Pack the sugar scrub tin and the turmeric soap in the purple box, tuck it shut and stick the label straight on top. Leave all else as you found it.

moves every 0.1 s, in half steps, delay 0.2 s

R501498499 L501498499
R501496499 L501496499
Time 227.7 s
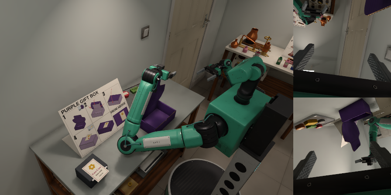C540 R622726585417530452545483412110e721772569 L543678527546531583413500548110e496734430

R501488499e499490501 L500488497e500492500
R500478497e499478501 L501478496e501482499
R500468497e499468499 L501468496e501470499
R500462497e499462499 L501460499e500462500
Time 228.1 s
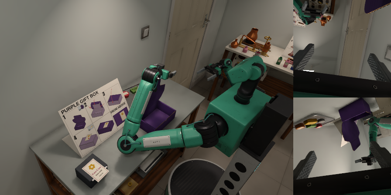C540 R621724585417530452545483412110e721770569 L543675527546531583413500548110e496732430

R501452499e499456504 L501452499e500456503
R501444499e498452510 L501444499e499452507
R501446499e497452508 L500446497e499452507
R501454499e499456504 L500454497e500456503
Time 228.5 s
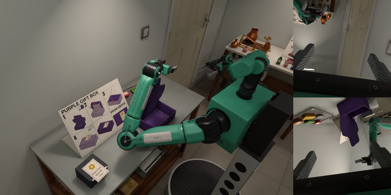C540 R621715585417530452544483412110e721764569 L543667527546531583413500548110e496725430

R500460497e499460499 L503460497e501462499
R500456497e499458501 L503456497e500460500
R501456499e499458501 L500456497e501460501
R503456497e499458501 L500456497e501460501
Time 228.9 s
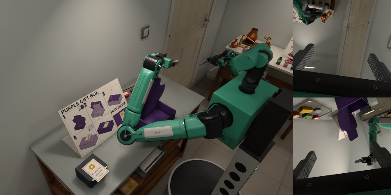C540 R621706585417530452544483412110e721754570 L544657527546531583413500548110e496715431

R500458497e499458499 L501458499e500460500
R500456497e499456501 L501458499e500458500
R501454499e497458503 L500456497e500458500
R501456499e499458501 L500456497e501460501
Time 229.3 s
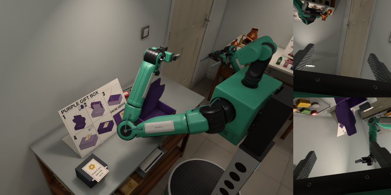C540 R621696585417530452544483412110e721745570 L543648527546531583413500548110e496706431

R501458499e500458500 L503456497e501460501
R500458497e499458501 L503458497e501460501
R501456496e499458501 L501456496e500460500
R503456497e499458501 L500458497e500460500
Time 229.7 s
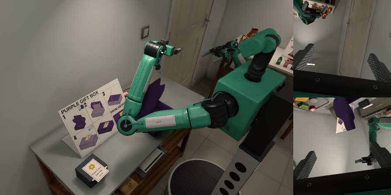C540 R621687585417530452544483412110e721736570 L544639527546531583413500548110e496697431

R501456499e499458501 L500456497e501460501
R501458499e497458500 L501458499e501460501
R500456497e499456501 L501456499e501458501
R500456497e499456501 L503456497e500458500
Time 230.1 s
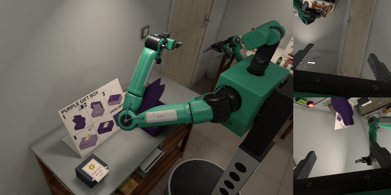C540 R622678585417530452544483412110e721727570 L543630527546531583413500548110e496688431

R500458497e497458500 L501458496e501460499
R503466497e497462494 L500466497e503466497
R503474497e500470494 L500474497e503476497
R501484499e499484499 L503484497e501486499
